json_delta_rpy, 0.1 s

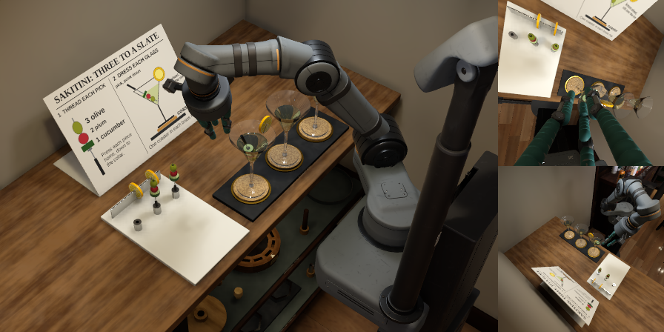R 498 86 284, 15 -35 -92, 84 -44 31, 26. Camera -268 945 1369, 42 -54 -73, -78 -62 1

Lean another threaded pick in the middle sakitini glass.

{"arm": {"position": {"x": 3.8, "y": 20.2, "z": -8.5}, "rotation": {"roll": -4.5, "pitch": -1.8, "yaw": 3.5}}}
